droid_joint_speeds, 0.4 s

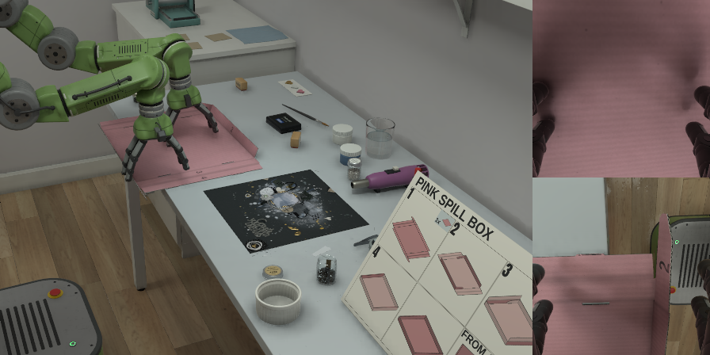R joints 3 -31 54 80 134 129 -49, 396 -216 807, 0 0 -100, -100 1 0, 126, tips 18 -74 147, 18 74 147, -18 74 147, -18 -74 146. L joints -22 21 12 61 144 106 -13, 569 11 774, 13 -1 -99, 99 -2 13, 125, tips 19 71 147, 18 -71 146, -18 -71 146, -18 70 147. Torso joints 723. Base. Camera -48 -1785 1651, 38 79 -48, 90 -43 1

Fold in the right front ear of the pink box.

[0.01, 0.18, -0.27, -0.11, 0.20, -0.32, 0.18, 0.00, 0.000, 0.000, 0.000, 0.000, 0.000, 0.000, 0.000, 0.000, 0.000, 0.000, 0.000, 0.000, 0.00, 0.00, 0.00, 0.00, 0.00, 0.00, 0.00, 0.03, 0.000, 0.000, 0.000, 0.000, 0.000, 0.000, 0.000, 0.000, 0.000, 0.000, 0.000, 0.000, 0.000, 0.000, 0.000, 0.000]
